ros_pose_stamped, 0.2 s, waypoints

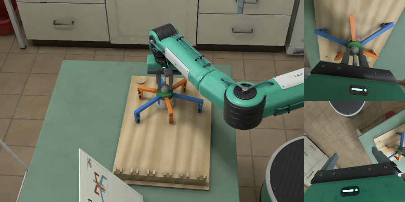R 496 19 1118, 0 0 -100, 0 100 0, 110. L 655 345 939, 0 0 -100, 93 37 0, 27. Camera 193 1358 2032, 31 -62 -72, -90 -42 -3
right_pose: {position: {x: 0.4961, y: 0.0188, z: 1.1179}, orientation: {x: 0.000, y: -1.000, z: 0.001, w: 0.001}}
right_gripper: {position: 0.1100}
left_pose: {position: {x: 0.6552, y: 0.3450, z: 0.9391}, orientation: {x: -0.563, y: -0.826, z: 0.000, w: 0.002}}
left_gripper: {position: 0.0269}

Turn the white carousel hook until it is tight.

right_pose: {position: {x: 0.4973, y: 0.0193, z: 1.1180}, orientation: {x: 0.000, y: -1.000, z: 0.001, w: 0.001}}
left_pose: {position: {x: 0.6541, y: 0.3453, z: 0.9279}, orientation: {x: -0.755, y: -0.656, z: 0.000, w: 0.002}}
left_gripper: {position: 0.0000}
